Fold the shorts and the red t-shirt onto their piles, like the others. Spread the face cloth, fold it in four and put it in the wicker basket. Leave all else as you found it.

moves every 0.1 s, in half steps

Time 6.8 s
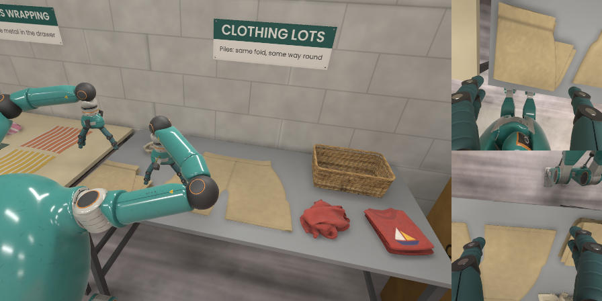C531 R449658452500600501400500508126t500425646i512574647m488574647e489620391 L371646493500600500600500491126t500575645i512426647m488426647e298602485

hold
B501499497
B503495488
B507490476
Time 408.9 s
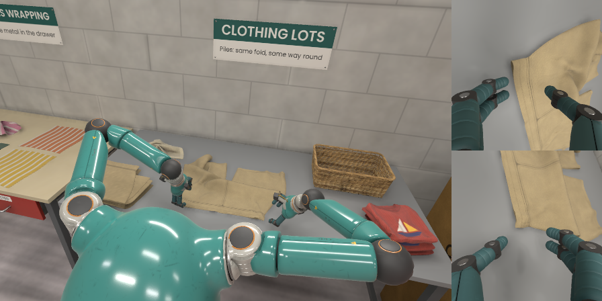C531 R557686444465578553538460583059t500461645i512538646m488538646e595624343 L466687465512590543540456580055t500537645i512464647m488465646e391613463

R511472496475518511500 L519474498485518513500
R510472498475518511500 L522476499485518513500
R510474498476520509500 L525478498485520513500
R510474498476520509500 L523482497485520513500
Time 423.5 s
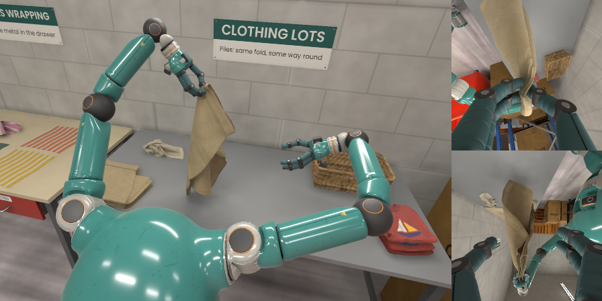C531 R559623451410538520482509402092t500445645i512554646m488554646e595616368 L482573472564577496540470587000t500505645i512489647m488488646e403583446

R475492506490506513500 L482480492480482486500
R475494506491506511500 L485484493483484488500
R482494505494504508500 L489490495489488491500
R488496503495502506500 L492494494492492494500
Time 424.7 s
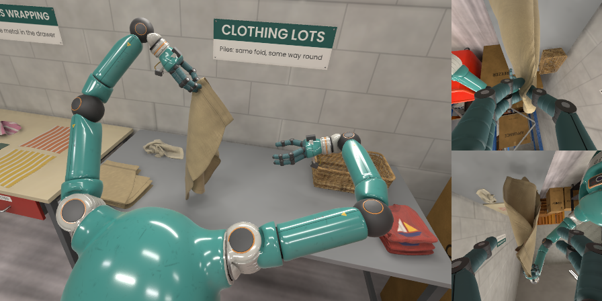C531 R553621453407531521478499403092t500445645i512554646m488554646e595616368 L479569470572569495525480595000t500505645i512489647m488488646e395585447

hold
hold
hold
hold
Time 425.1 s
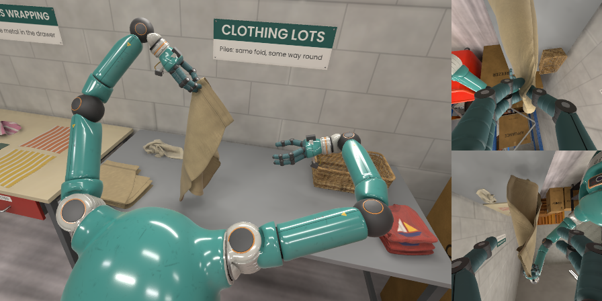C531 R553621453407531521478499403092t500445645i512554646m488554646e595616368 L479569470572569495525480595000t500505645i512489647m488488646e395585447

hold
hold
hold
hold
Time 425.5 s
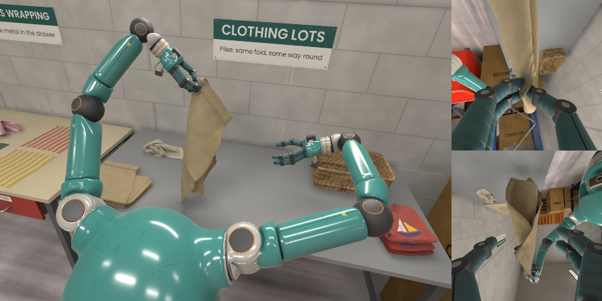C531 R553621453407531521478499403092t500445645i512554646m488554646e595616368 L479569470572569495525480595000t500505645i512489647m488488646e395585447

hold
hold
hold
hold
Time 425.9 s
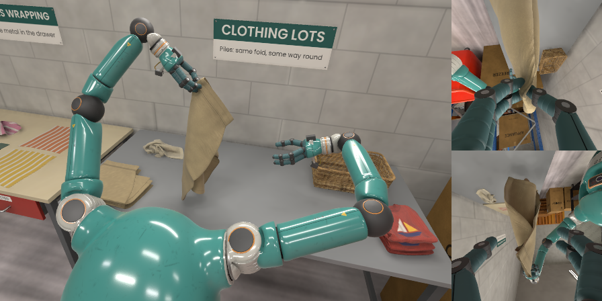C531 R553621453407531521478499403092t500445645i512554646m488554646e595616368 L479569470572569495525480595000t500505645i512489647m488488646e395585447

hold
hold
hold
hold
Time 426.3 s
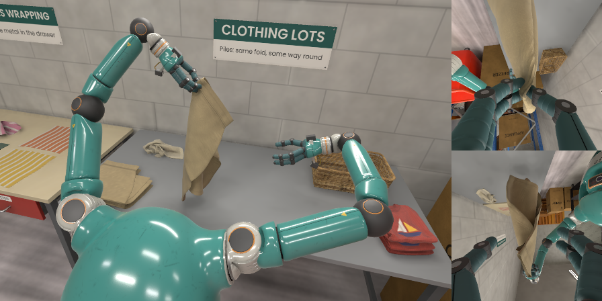C531 R553621453407531521478499403092t500445645i512554646m488554646e595616368 L479569470572569495525480595000t500505645i512489647m488488646e395585447

hold
hold
hold
hold
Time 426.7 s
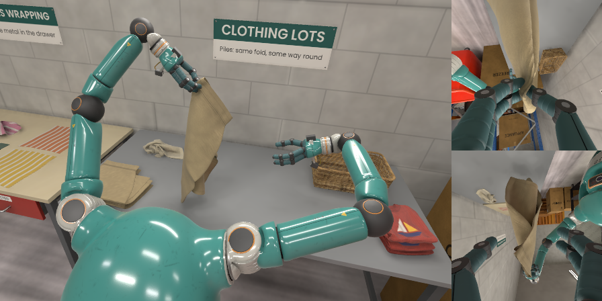C531 R553621453407531521478499403092t500445645i512554646m488554646e595616368 L479569470572569495525480595000t500505645i512489647m488488646e395585447

hold
hold
hold
hold
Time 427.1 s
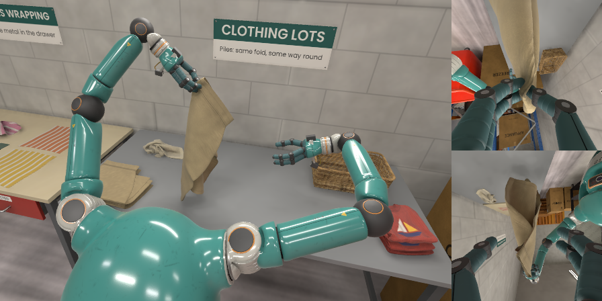C531 R553621453407531521478499403092t500445645i512554646m488554646e595616368 L479569470572569495525480595000t500505645i512489647m488488646e395585447

hold
hold
hold
hold
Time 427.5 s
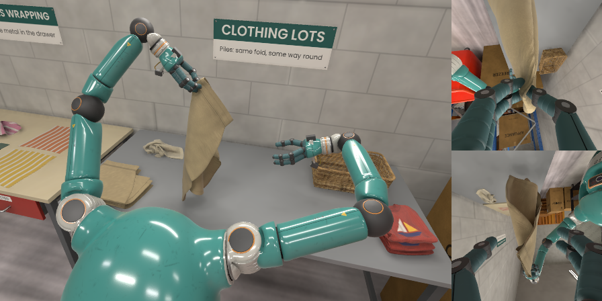C531 R553621453407531521478499403092t500445645i512554646m488554646e595616368 L479569470572569495525480595000t500505645i512489647m488488646e395585447

hold
hold
hold
hold
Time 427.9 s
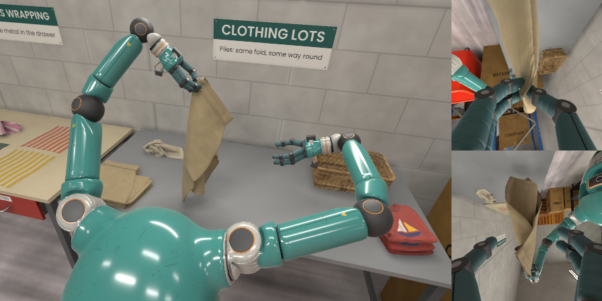C531 R553621453407531521478499403092t500445645i512554646m488554646e595616368 L479569470572569495525480595000t500505645i512489647m488488646e395585447

hold
hold
hold
hold
